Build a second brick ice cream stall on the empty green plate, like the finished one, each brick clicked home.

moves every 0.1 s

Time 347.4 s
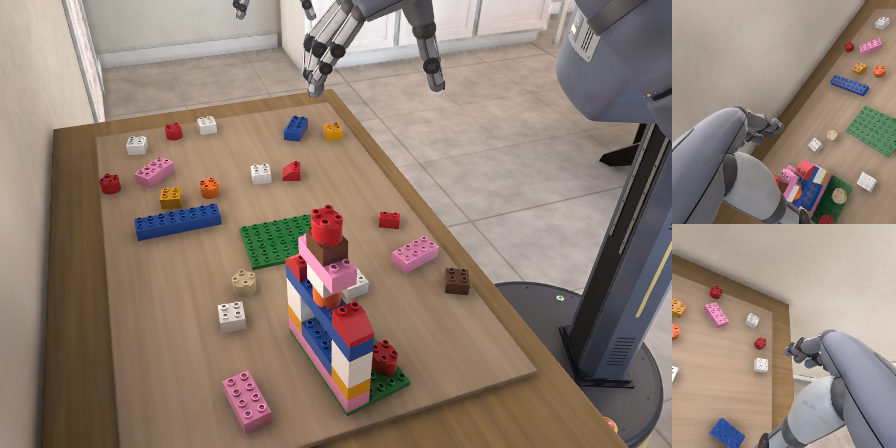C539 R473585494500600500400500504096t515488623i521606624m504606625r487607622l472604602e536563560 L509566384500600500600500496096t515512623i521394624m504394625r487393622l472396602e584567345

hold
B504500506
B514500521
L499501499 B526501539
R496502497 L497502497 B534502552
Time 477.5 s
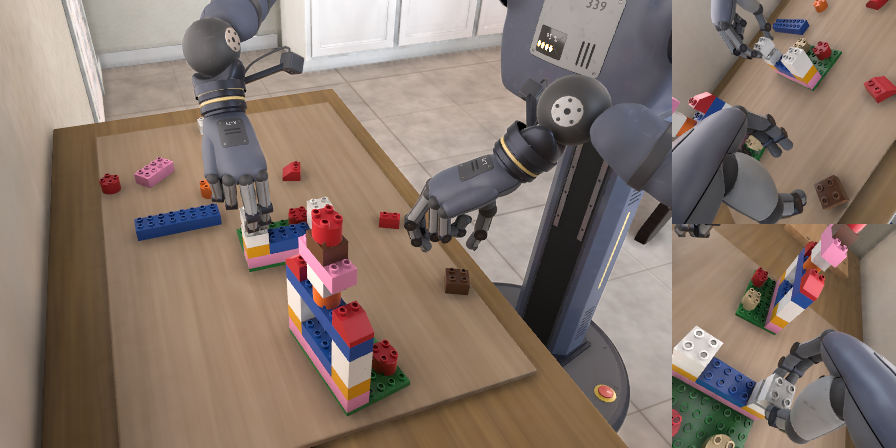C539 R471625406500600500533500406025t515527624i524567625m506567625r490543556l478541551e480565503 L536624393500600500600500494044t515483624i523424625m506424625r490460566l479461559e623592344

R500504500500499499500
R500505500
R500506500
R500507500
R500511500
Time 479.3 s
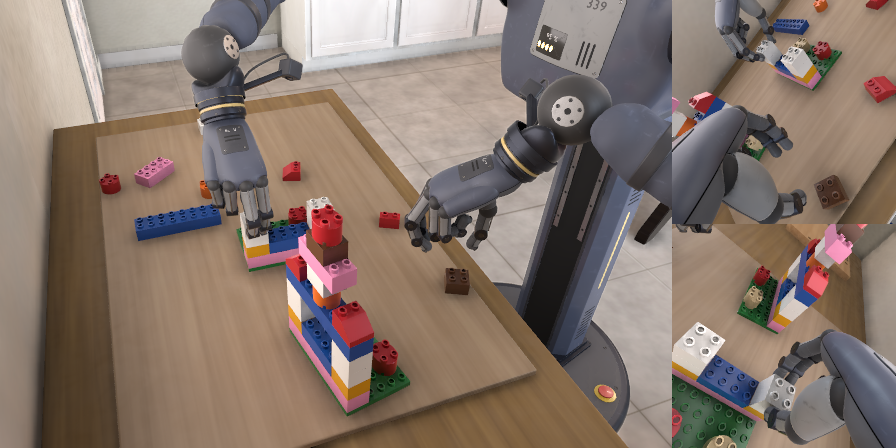C539 R471627406501600499534499406029t515524624i523568625m507568625r490543556l478541551e480567503 L536624393500600500600500494044t515483624i523424625m506424625r490460566l479461559e623592344

R500499500t500498500i500503500m500503500
Rt500497500i500504500m500504500
Rt500492500i500508500m500507500r500498504l500500503
R500499500t500494500i500505500l500499503
R500496501r500498507l501497504
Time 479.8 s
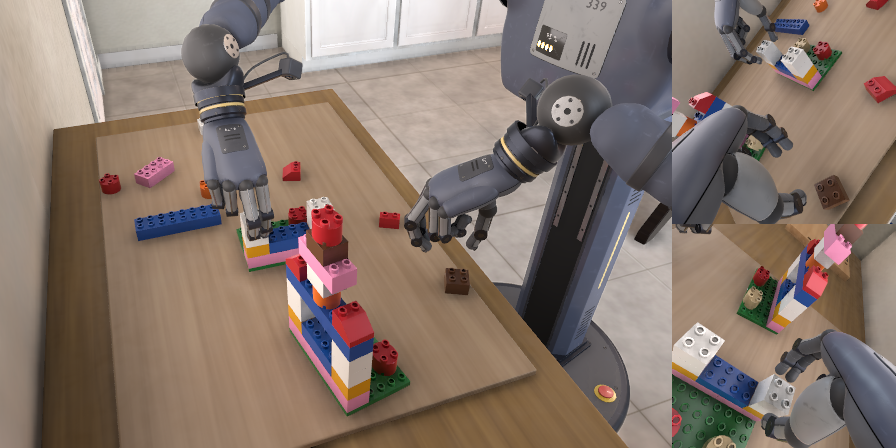C539 R471626406501600499533499406043t515517624i523575625m506575625r490541559l478541554e480567503 L536624393500600500600500494044t515483624i523424625m506424625r490460566l479461559e623592344

R498488502r500500504l501498505e500490501
R494480504t500501500i500501500r500500502l500500503
R483479511r500500502l500501503
R471484519r500499503l500500502
R462493525
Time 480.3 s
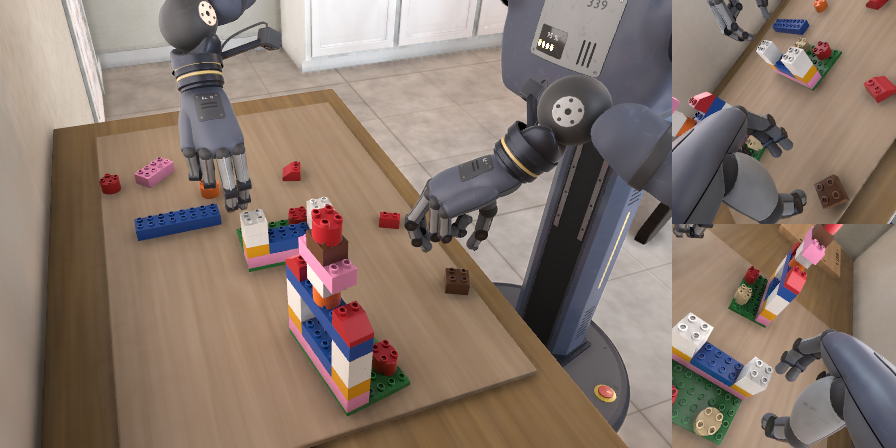C539 R464618410501600499533499406043t515518624i523576625m506576625r490540564l478540559e480564506 L536624393500600500600500494044t515483624i523424625m506424625r490460566l479461559e623592344

R457502528501499500500
R457510528r500500501e501508501
R460517526e501509498
R466526522
R475534517
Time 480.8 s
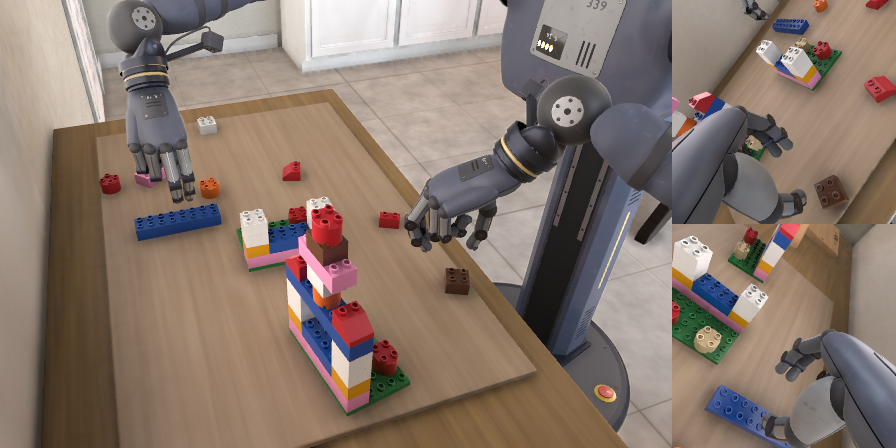C539 R442625424501600500534500406043t515518624i523576625m506576625r490540566l478539559e480569506 L536624393500600500600500494044t515483624i523424625m506424625r490460566l479461559e623592344

R485531509500500501500
R494523504
R499512501
hold
hold
hold
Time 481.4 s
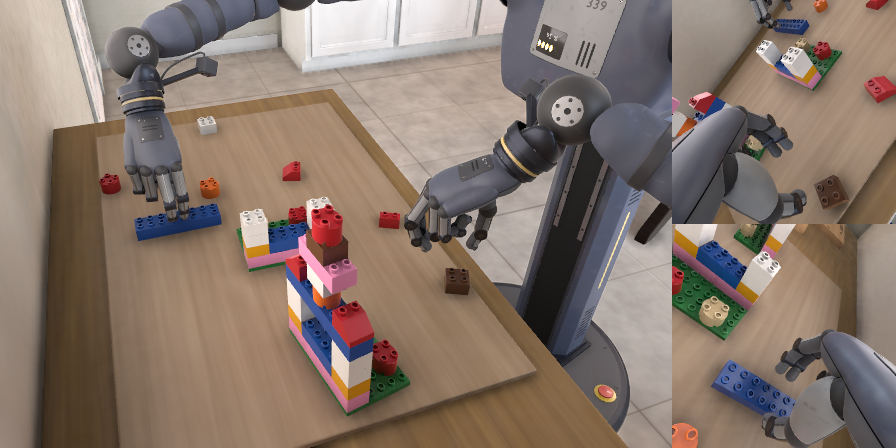C539 R438635427500600500534500406043t515518624i523576625m506576625r490540566l478539559e481575504 L536624393500600500600500494044t515483624i523424625m506424625r490460566l479461559e623592344

hold
R500504500
R500509500
R500513500
R500514500
R500512500
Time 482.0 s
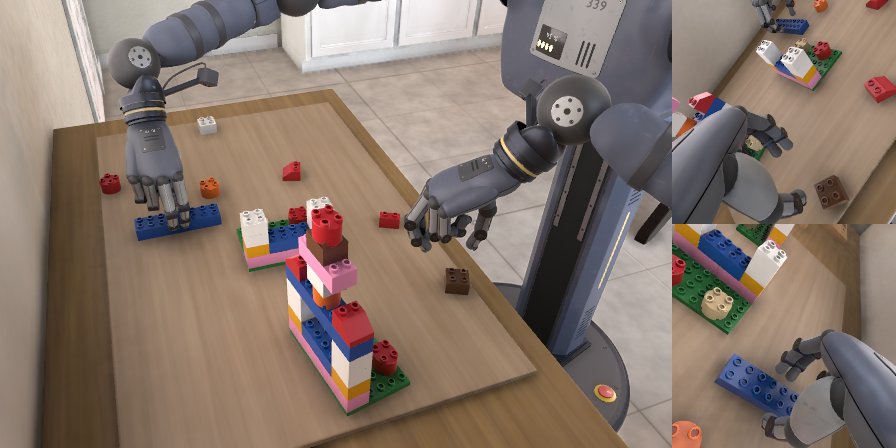C539 R438639427500600500534500406043t515518624i523576625m506576625r490540566l478539559e481578503 L536624393500600500600500494044t515483624i523424625m506424625r490460566l479461559e623592344

R501509500
R501506500
hold
hold
hold
Rt500505500i500496500m500495500
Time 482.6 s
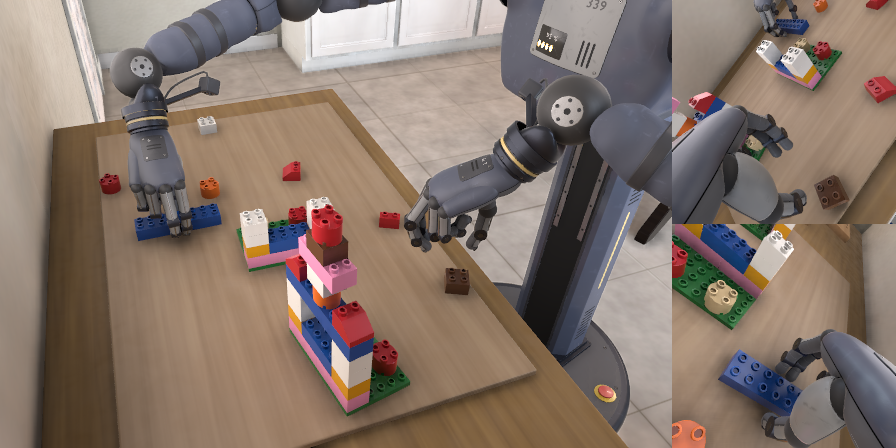C539 R438643427500600500534500406043t515518624i523576625m506576625r490540566l478539559e481579502 L536624393500600500600500494044t515483624i523424625m506424625r490460566l479461559e623592344

hold
Rm500495500
Rt500504500i500497500m500495500
Rt500504500i500497500m500495500
Rt500504500i500497500m500495500
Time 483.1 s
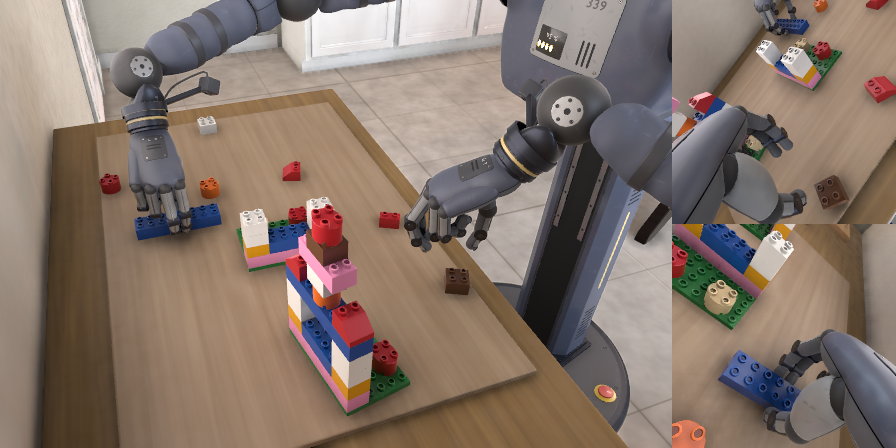C539 R438643427500600500534500406031t515524624i523571625m506569625r490540566l478539559e481579502 L536624393500600500600500494044t515483624i523424625m506424625r490460566l479461559e623592344

Rt500499500i500497501m500501500
Ri500497501m500501500
R500500500i500496501
Ri500496500
Rt501515497i499493498m500493498r500500499l501500499
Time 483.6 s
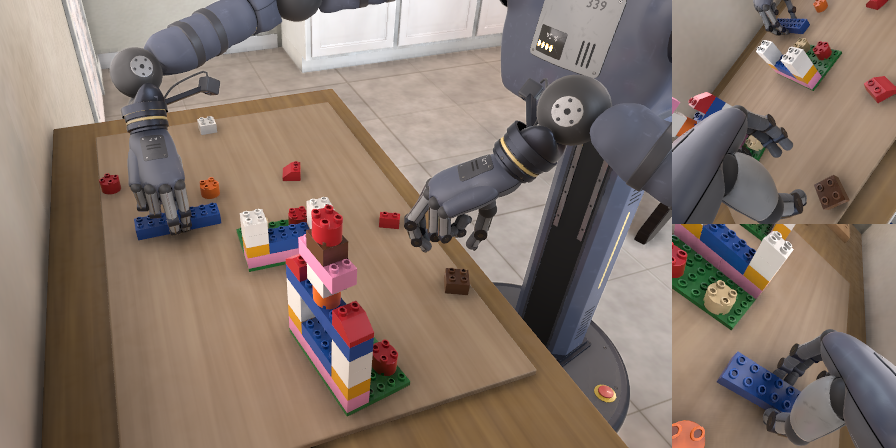C539 R438643427500600500534500406030t515522624i523567626m507569626r490540566l478539559e481579502 L536624393500600500600500494044t515483624i523424625m506424625r490460566l479461559e623592344

Rt503529491i499487495m499486495r500500497l501500497
Rt504538485i498482493m499482493
Ri498481493r500500497l501500497
R501494500t504537485i497480493m499482492r500500497l501500498
R502484499r500500497l500500498e498489504
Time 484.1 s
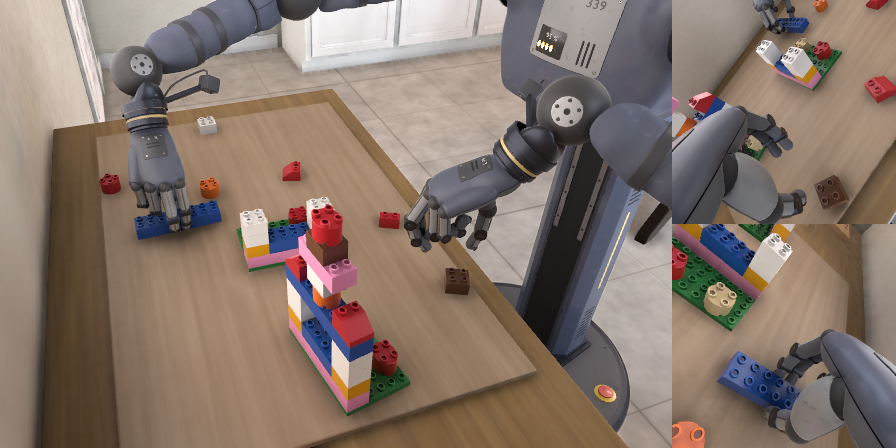C539 R438641427500600500534500406025t515526624i524566625m506567625r490540561l479539555e481579503 L536624393500600500600500494044t515483624i523424625m506424625r490460566l479461559e623592344

R509472497r500500497l500500498e496481510
R520463493e497476518
R530461489500501500500r500501497l500501498
R538465485
R543471483
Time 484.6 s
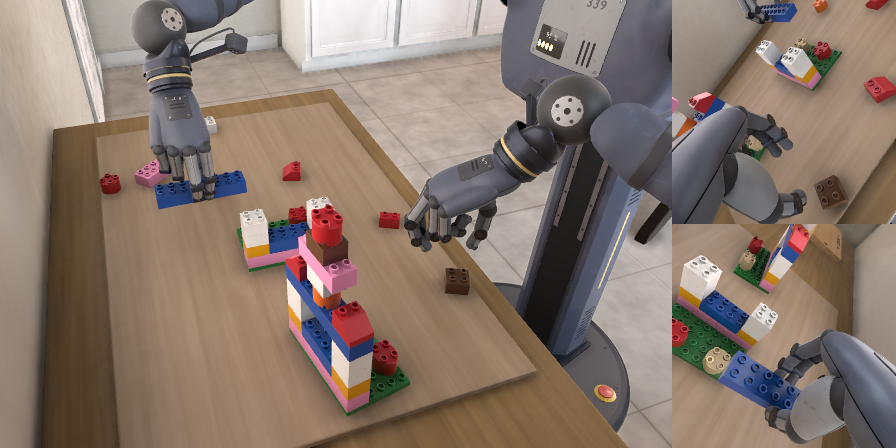C539 R453623421500600500533500406025t515526624i523566625m506566625r490541558l479540552e480568511 L536624393500600500600500494044t515483624i523424625m506424625r490460566l479461559e623592344

R546475481r499501499l500501499
R547478481500501499500e501481503
R549481481e501481498
R545490483500501500500r500501499l500501499e501487496
R537501485e501493495
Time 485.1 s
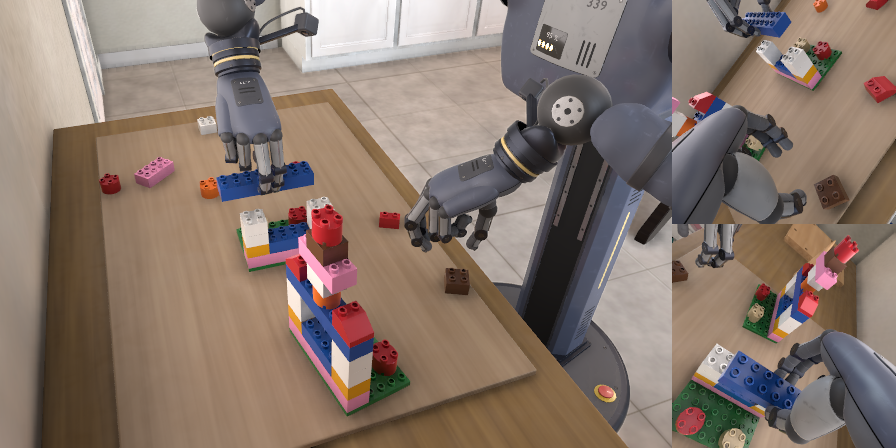C539 R478614412500600500532500405025t515526624i523566625m506566625r490542557l478542551e480559512 L536624393500600500600500494044t515483624i523424625m506424625r490460566l479461559e623592344

R525510490e500500493
R512514495e500502497
R504513499e500503499
R500507500e500503501
R500502500
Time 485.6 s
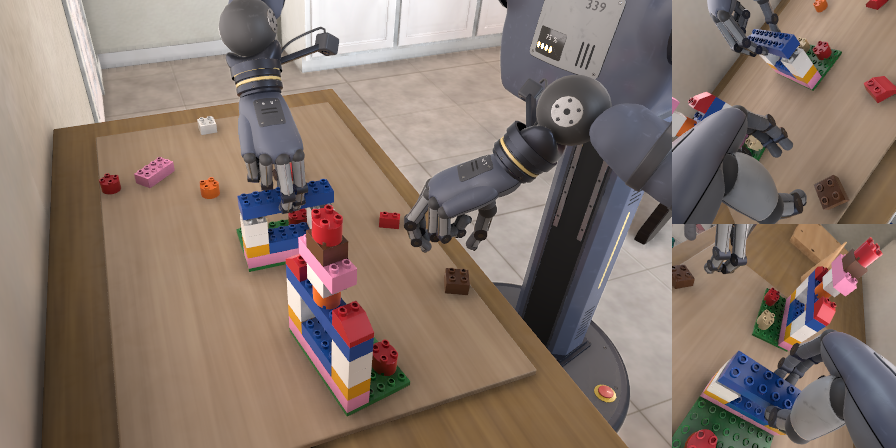C539 R483619410500600500532500405025t515526624i523566625m506566625r490542556l478542551e480559510 L536624393500600500600500494044t515483624i523424625m506424625r490460566l479461559e623592344

hold
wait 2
R500502500
R501503500499501500500
R501504500
R500505500
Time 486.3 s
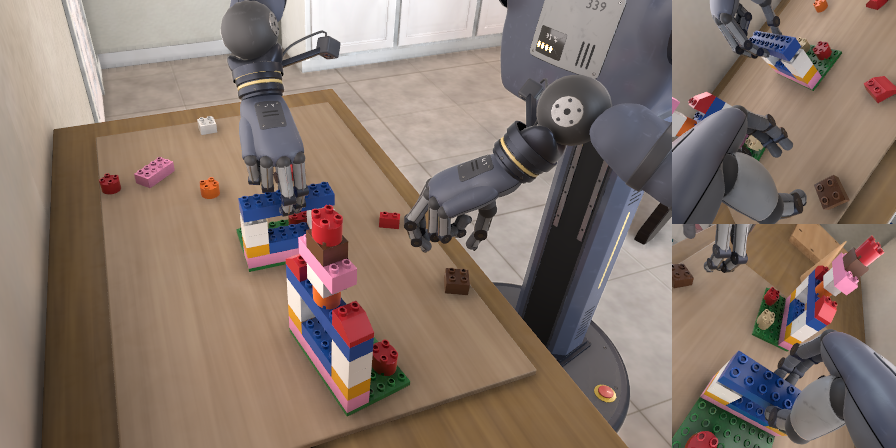C539 R483621410500600499531499405025t515526624i523566625m506566625r490542556l478542551e480560510 L536624393500600500600500494044t515483624i523424625m506424625r490460566l479461559e623592344

R500506500
R500507500
R500510500
R500512500501500500500
R500512500
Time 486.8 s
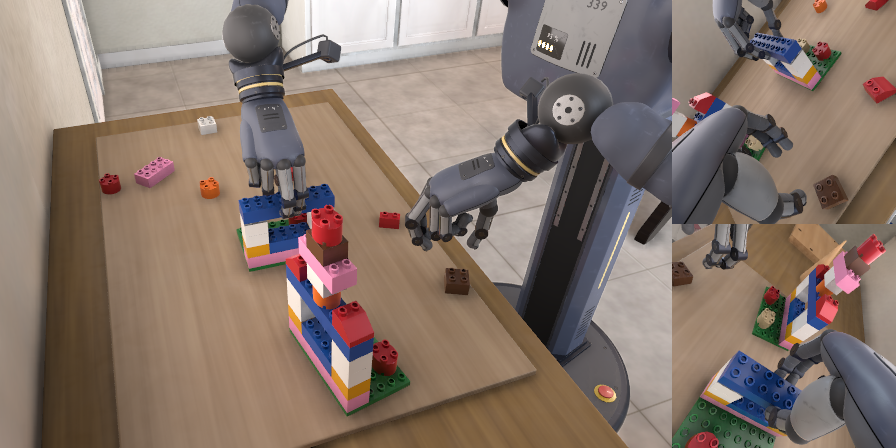C539 R483621410500600498531498405025t515526624i523566625m506566624r490542556l478542551e480561510 L536624393500600500600500494044t515483624i523424625m506424625r490460566l479461559e623592344

hold
R500510500
R500509501
R500508501
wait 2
R500504500t502520494i499490497m500491497
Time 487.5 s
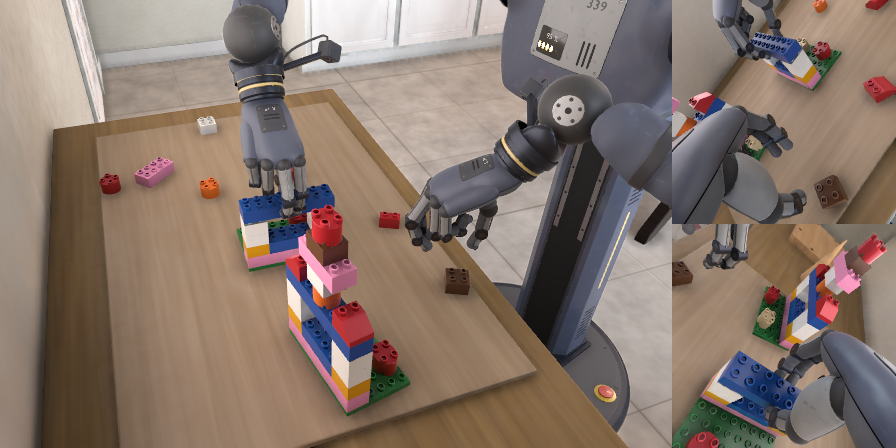C539 R483621410500600499531499405025t515526624i523566625m506566624r490542556l478542551e480561510 L536624393500600500600500494044t515483624i523424625m506424625r490460566l479461559e623592344

R500500500500500500500t500499500i500499500m500499500
R500500500t500499500i500501500m500501500
R500499501t500498500i500503500m500503500
R500499501t500498500i500504500m500504500
R500499500t500495500i500506500m500506500r500499502l500499501
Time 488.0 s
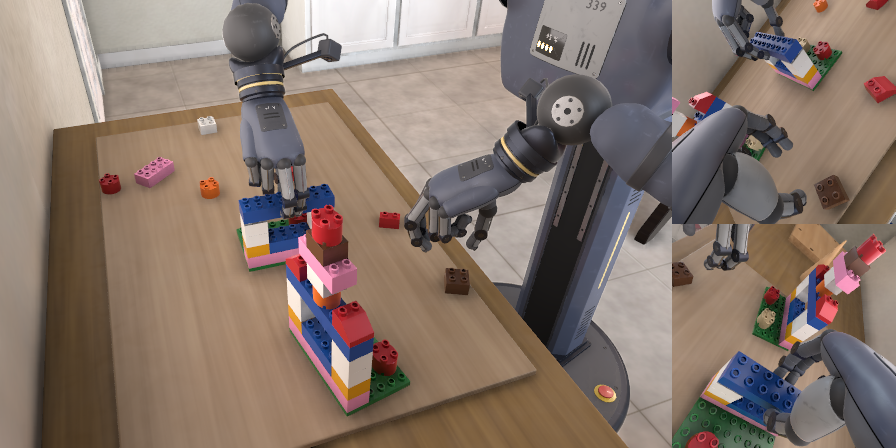C539 R483621410500600499531499405032t515522624i523569625m506569625r490542556l478542551e480561510 L536624393500600500600500494044t515483624i523424625m506424625r490460566l479461559e623592344

R500498500t500497500i500504500r500497503l500500503
R500496500m500502500r500499506l500499503
R500491500t501501500l501498506
R500487500501499500500r500500503
R499486500r500500502l500500503
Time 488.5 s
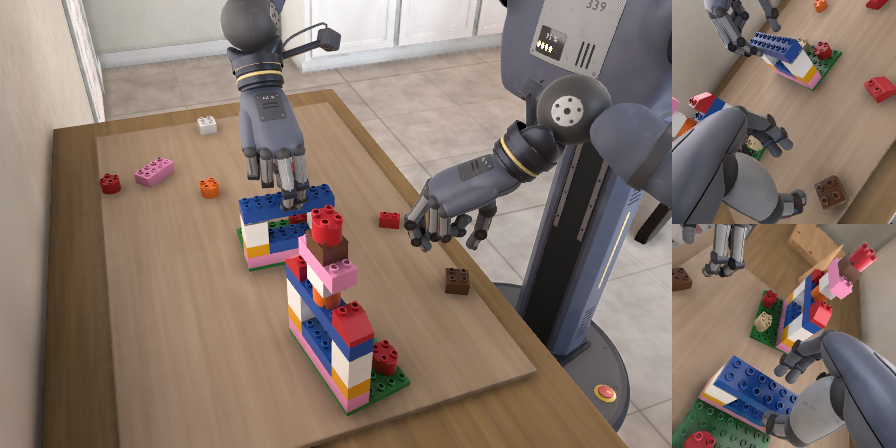C539 R483618410500600499531499405038t515520624i523573625m506573625r490540562l478539557e480559510 L536624393500600500600500494044t515483624i523424625m506424625r490460566l479461559e623592344

R499488500501499499500r500500502l500500502
R500493500r500500502
Rr500500502
Rr500500502
hold
Rt500504500i500496500m500497500
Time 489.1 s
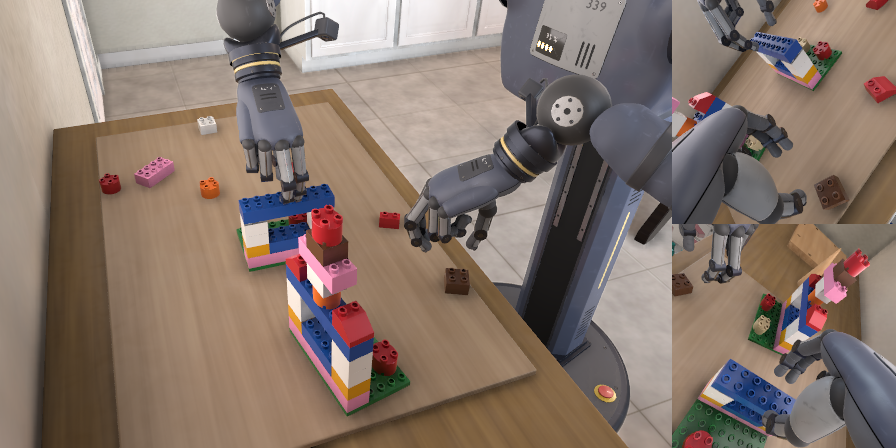C539 R483614410500600500532500405038t515520624i523573625m506573625r490540566l478539559e480558510 L536624393500600500600500494044t515483624i523424625m506424625r490460566l479461559e623592344

Rt500505500i500495500m500496500
Rt500505500m500496500
R500503500t500504500i500495500m500496500
R500507500t500504500i500495500m500496500
R500509500t500504500i500495500m500496500e500500499
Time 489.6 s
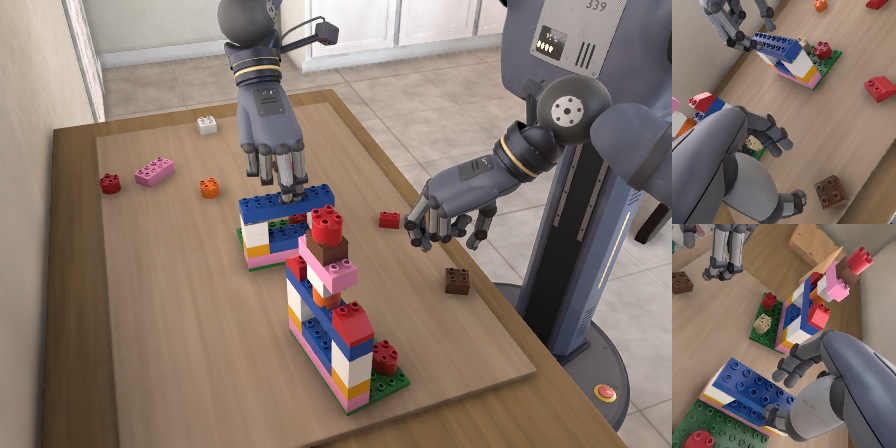C539 R483616410500600500532500405023t515527624i523565625m506566625r490540566l478539559e480559510 L536624393500600500600500494044t515483624i523424625m506424625r490460566l479461559e623592344

R500510500t500504500i500495500m500496500
R500509500t499504500i500495500m500496500
R500511501t499504500i500501500m500496500
R500514501t500505500i500501500m500496501
R499518501501500500500t500506500m500496501
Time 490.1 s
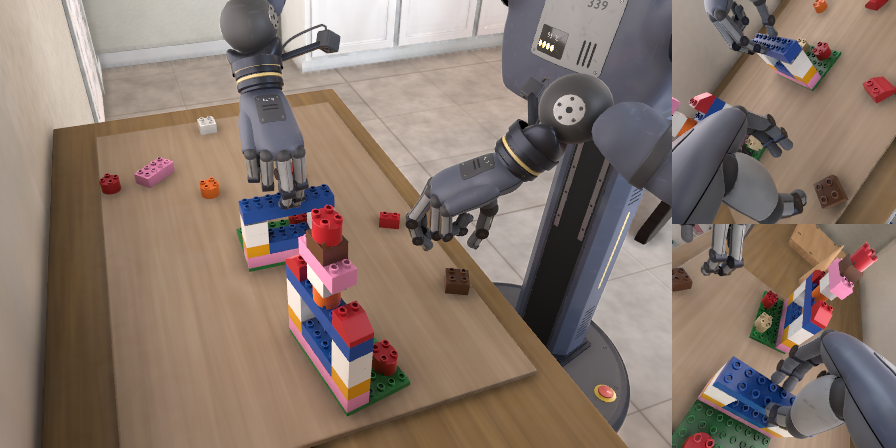C539 R483618409500600499532499405019t515528625i523563626m506562625r490540566l478539559e480560509 L536624393500600500600500494044t515483624i523424625m506424625r490460566l479461559e623592344

R499521501t500504499i500498500m500501500
R499524502t501511497i500495499m500498499r500500499
R499528502t501512497i500494499m500496499r500500498l501500499
R499529502t501511498l501500498
R499521502m500496499r500501498
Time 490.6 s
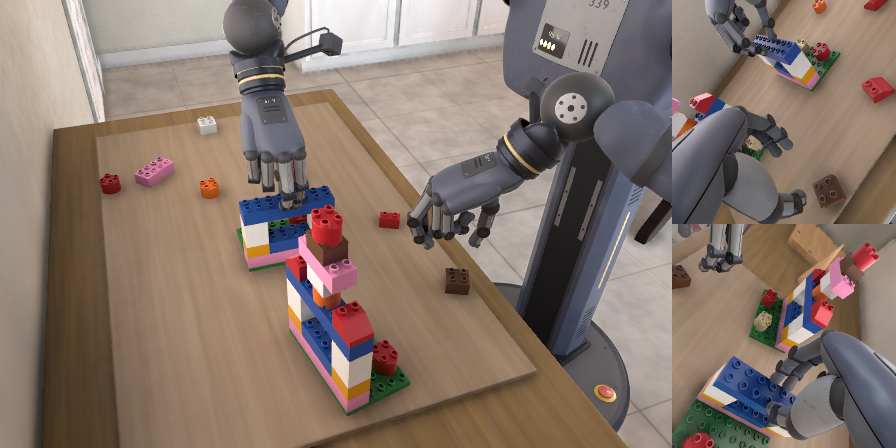C539 R483619409498600498531499405018t515530624i524562626m506563625r490540565l479539558e480560509 L537624393500600500600500494044t515483624i523424625m506424625r490460566l479461559e623592344

R499511502
R499501502t501512497i499494498m500495498r500501498l500500499
R499492502e500495501
R500486502t501514496i498493497m500493498l500500499e501490503
R501484501t501510498m500495499r500500499
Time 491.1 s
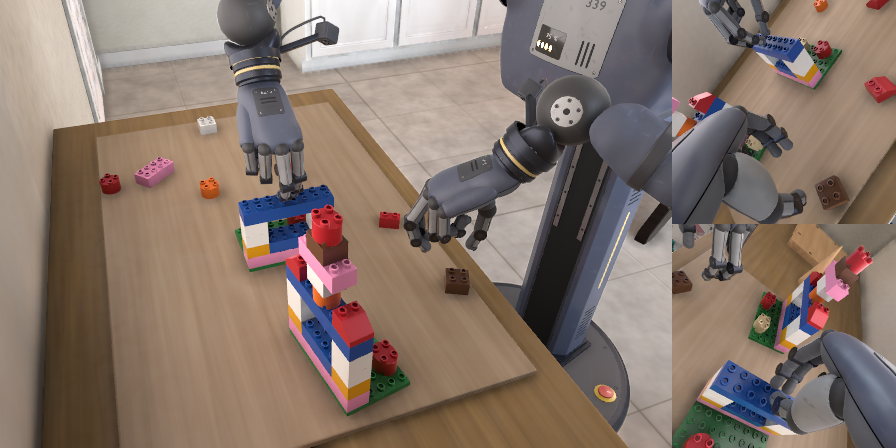C539 R483615410500600500532500405000t516542621i523556624m506557623r490541562l479540556e480558510 L536624393501600500600500494044t515483624i523424625m506424625r490460566l479461559e623592344

R500491501t500504499
Rt500503499i500498500m500498499l500500499
R500500500t499496503i501501502m500498502r500499504l500499504
hold
Rt499497503i501499502m500498502l500500503
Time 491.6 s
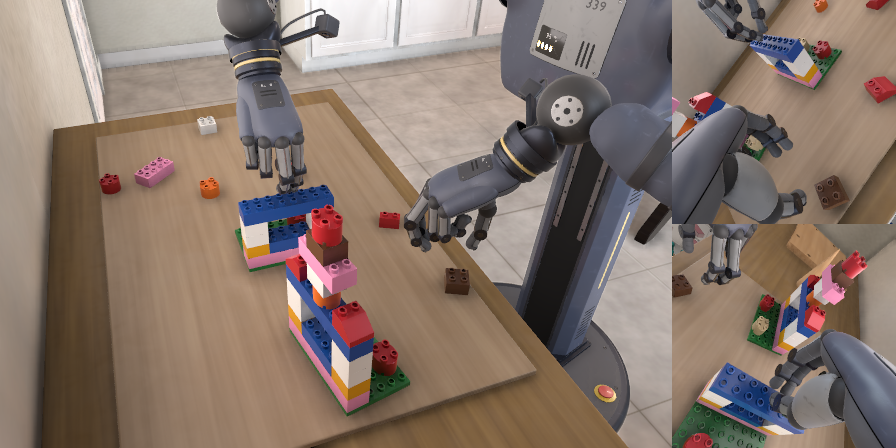C539 R483613410500600500532500405001t515540624i523557625m507555625r490540565l479539560e480557510 L536624393500600500600500494044t515483624i523424625m506424625r490460566l479461559e623592344

R499499500t500492500i500504500m500506500 L500501502
R495496505500499500500t500485500i500513500m500515500 L497503509
R489494512500498500500t500479500i500515500m500519500 L492506519500501500500
R480498522500495500500i500516500m500515500 L487509532500502500500
R472505532500493500500i500509500 L484511541500502500500
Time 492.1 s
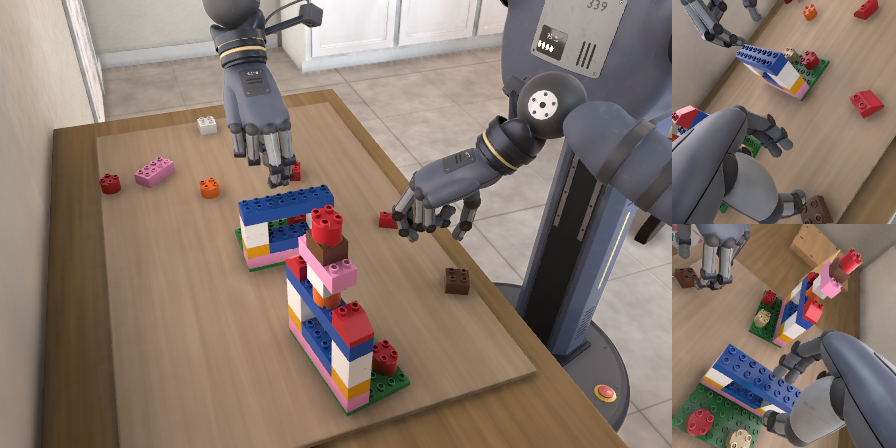C539 R478612415500600500536500407036t515521625i524571626m507573625r490540566l478539560e480558514 L533627400500600500600500492044t515483624i523424625m506424625r490460566l479461559e616595346

R467509537500492500500e500511521 L482513545500502500500
R465510539500492500500e501509520 L482514546500502500500
R466510539500492500500e501511517 L484513545500502500500
R467512538500491500500e501513513 L485511541500502501500
R467517537500492500500e501510508 L488508532500502501500
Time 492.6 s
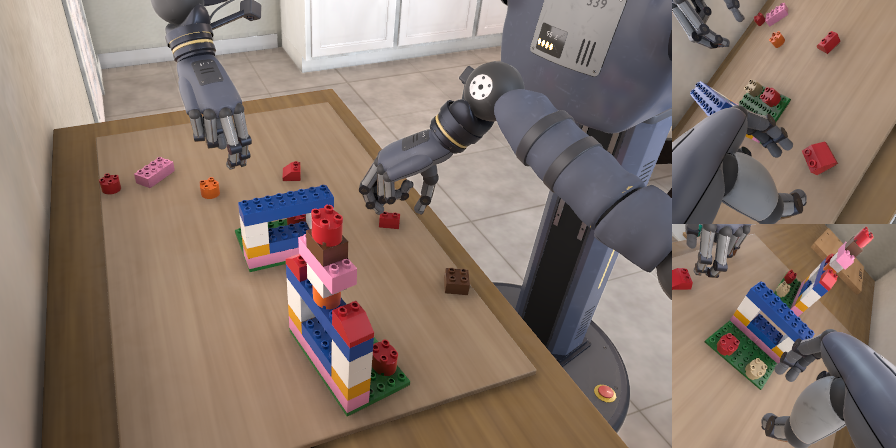C539 R458618437500600499551499414043t515517625i524576626m507576625r490540566l478539560e480564524 L522634426500600500599500488044t515483624i523424625m506424625r490460566l479461559e594604357

R469522535501492500500 L492507522
R474528530501493500500 L496503510500501500500
R480532522500495500500
R488530514501497500500
R495522506 L501500500
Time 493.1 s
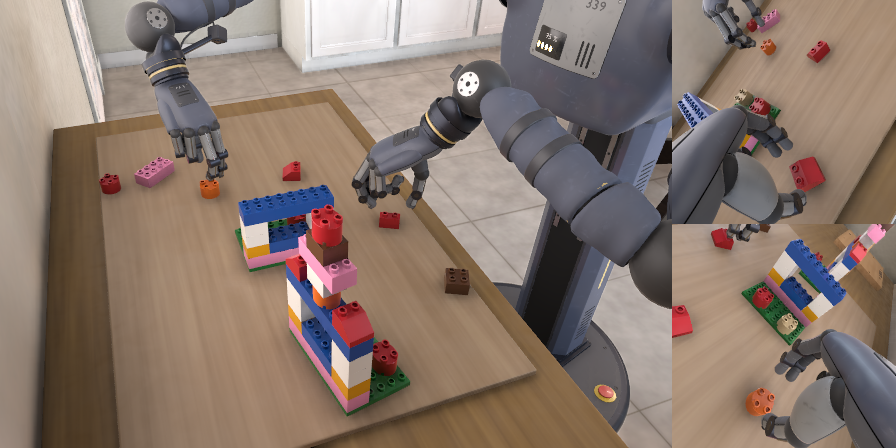C539 R447632449501600500558499419043t515517625i524576626m507576625r490540566l478539560e481572524 L521635430500600500599500487044t515483624i523424625m506424625r490460566l479461559e589606361

R499512501
R500504500500500501500
hold
L500500500
R500500500
R500505499
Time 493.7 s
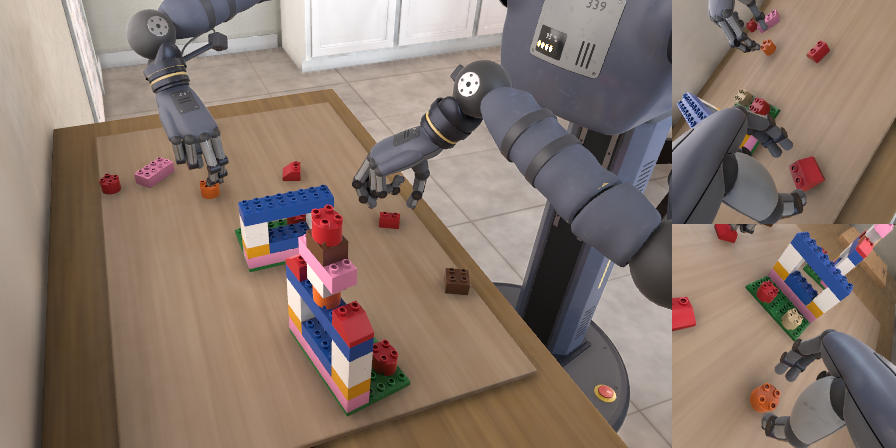C539 R446635449500600500559500419043t515517625i524576626m507576625r490540566l478539560e481574524 L521635430500600500599500487044t515483624i523424625m506424625r490460566l479461559e589606361

R501509499
R501512500
R500513500
R500513500e500503497
R501510500e499501497
